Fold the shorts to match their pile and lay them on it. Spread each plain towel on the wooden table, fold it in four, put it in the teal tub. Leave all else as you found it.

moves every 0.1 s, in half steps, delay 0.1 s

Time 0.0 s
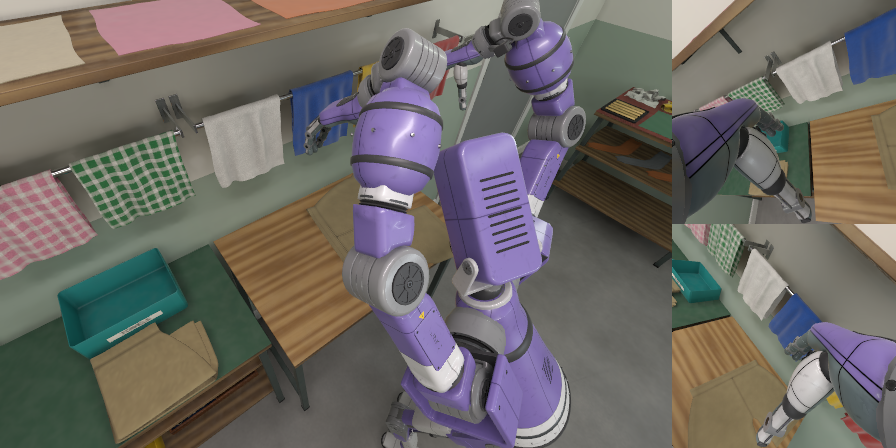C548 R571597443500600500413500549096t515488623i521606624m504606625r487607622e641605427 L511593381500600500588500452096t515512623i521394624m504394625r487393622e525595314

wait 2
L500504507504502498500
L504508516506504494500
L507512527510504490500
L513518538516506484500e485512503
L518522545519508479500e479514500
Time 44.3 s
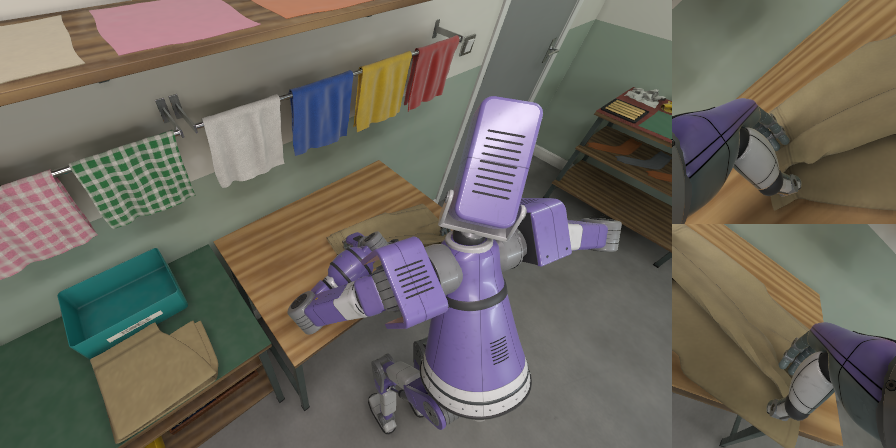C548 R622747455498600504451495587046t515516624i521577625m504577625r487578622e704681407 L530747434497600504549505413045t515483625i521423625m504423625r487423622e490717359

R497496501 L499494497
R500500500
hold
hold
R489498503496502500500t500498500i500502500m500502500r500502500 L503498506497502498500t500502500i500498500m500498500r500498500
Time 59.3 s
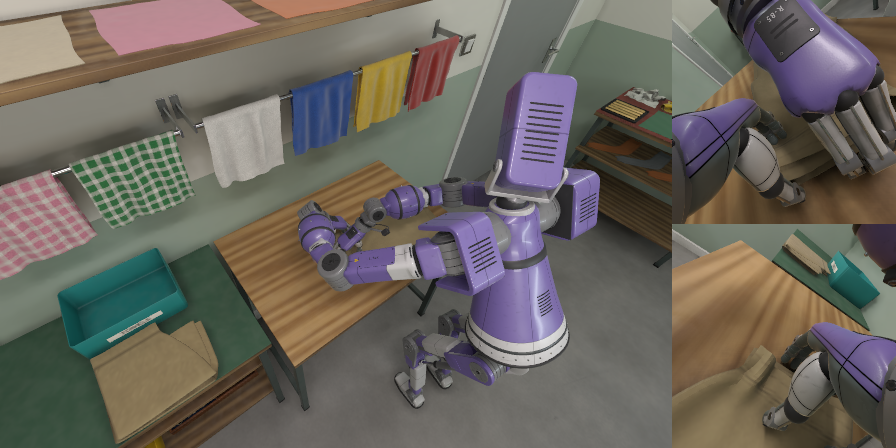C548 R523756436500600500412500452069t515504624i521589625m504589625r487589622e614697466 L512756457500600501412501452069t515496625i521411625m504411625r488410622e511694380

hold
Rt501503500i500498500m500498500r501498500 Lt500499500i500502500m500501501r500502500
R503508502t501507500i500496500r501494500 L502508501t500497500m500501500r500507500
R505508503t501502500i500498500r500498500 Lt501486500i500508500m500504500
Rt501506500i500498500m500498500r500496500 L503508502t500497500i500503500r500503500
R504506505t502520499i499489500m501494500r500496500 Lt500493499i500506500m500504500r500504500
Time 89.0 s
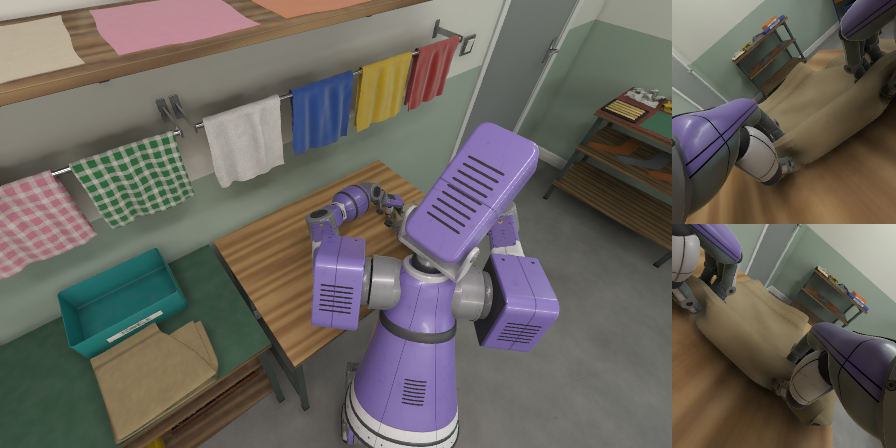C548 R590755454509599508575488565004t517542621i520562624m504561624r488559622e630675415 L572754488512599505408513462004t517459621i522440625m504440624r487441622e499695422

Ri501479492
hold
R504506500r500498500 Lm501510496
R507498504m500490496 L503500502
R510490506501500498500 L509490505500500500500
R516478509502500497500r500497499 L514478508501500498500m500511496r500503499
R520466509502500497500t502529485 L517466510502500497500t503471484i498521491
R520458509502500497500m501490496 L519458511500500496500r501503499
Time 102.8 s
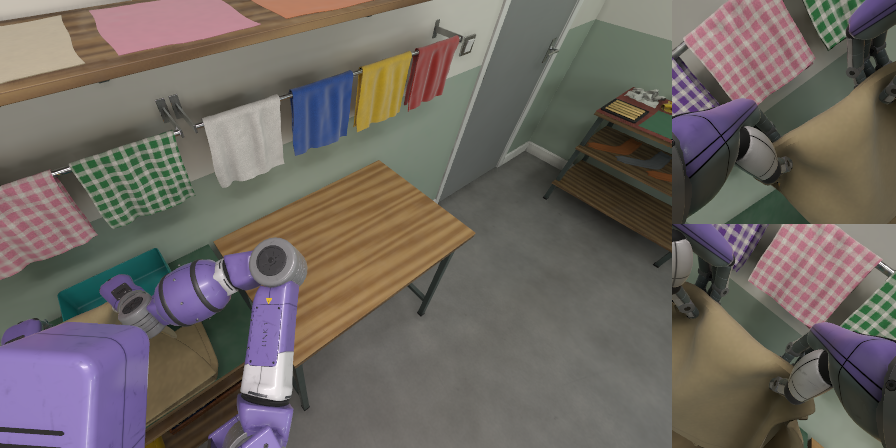C548 R377685350468591527430458557003t523542623i526561626m505558625r488555622e481632341 L347685326478591535549542424004t514459622i516439625m504440625r487443622e324673232

hold
hold
hold
hold
hold
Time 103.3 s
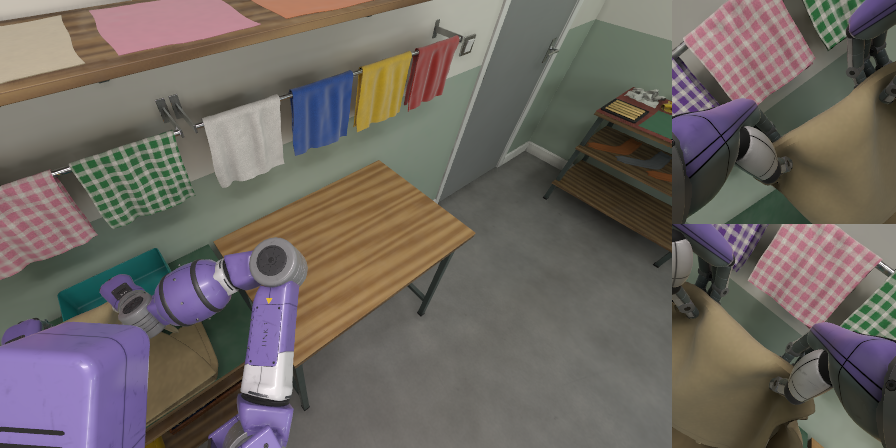C548 R377685350468591527430458557003t523542623i526561626m505558625r488555622e481632341 L347685326478591535549542424004t514459622i516439625m504440625r487443622e324673232

hold
hold
hold
hold
hold
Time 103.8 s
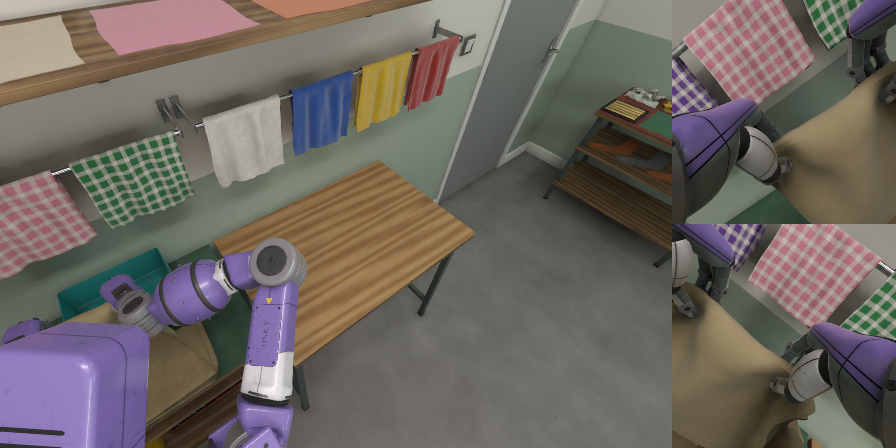C548 R377685350468591527430458557003t523542623i526561626m505558625r488555622e481632341 L347685326478591535549542424004t514459622i516439625m504440625r487443622e324673232

hold
hold
hold
hold
hold
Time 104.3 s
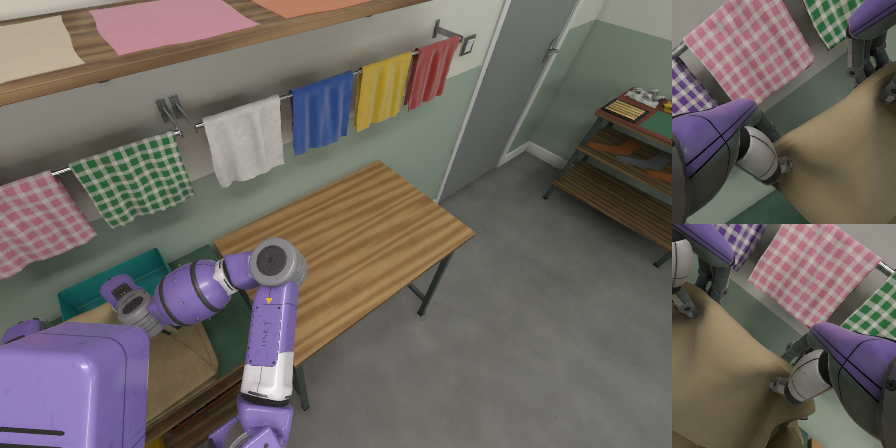C548 R377685350468591527430458557003t523542623i526561626m505558625r488555622e481632341 L347685326478591535549542424004t514459622i516439625m504440625r487443622e324673232

hold
hold
hold
hold
hold
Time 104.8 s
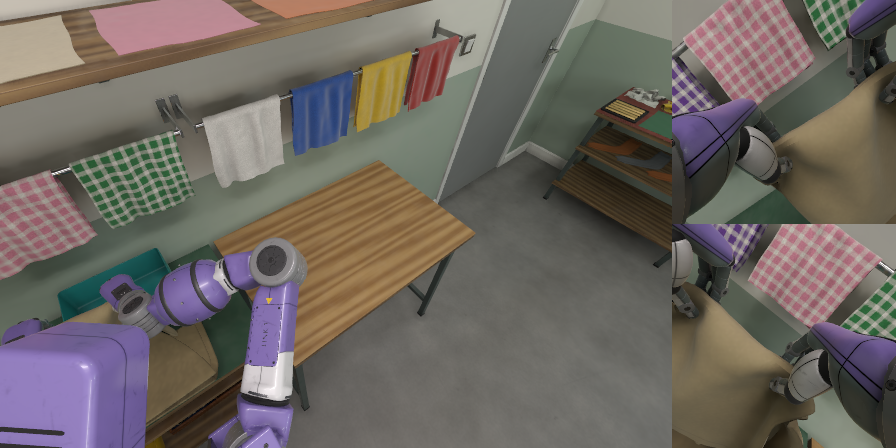C548 R377685350468591527430458557003t523542623i526561626m505558625r488555622e481632341 L347685326478591535549542424004t514459622i516439625m504440625r487443622e324673232

hold
hold
hold
hold
hold
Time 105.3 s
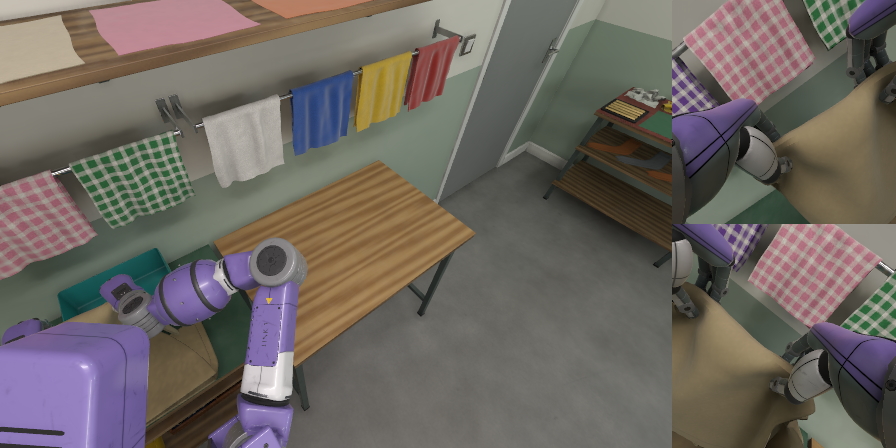C548 R377685350468591527430458557003t523542623i526561626m505558625r488555622e481632341 L347685326478591535549542424004t514459622i516439625m504440625r487443622e324673232

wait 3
R498504503 L498504503
R493510508 L493510508
R491518511 L490518513
R489520515 L488522516
R487524518 L487524518
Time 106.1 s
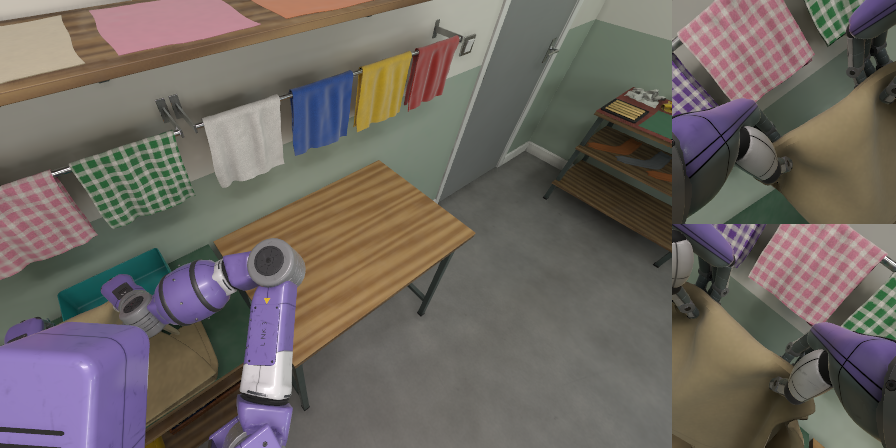C548 R376688352468591527430458557003t523542623i526561626m505558625r488555622e479633342 L345688328478591535549542424004t514459622i516439625m504440625r487443622e325674233

R486528520 L486528520
R485532519 L485532521
R484532520e481516505 L484534520
R488532516 L488532514
R495532509 L494532506502500501500
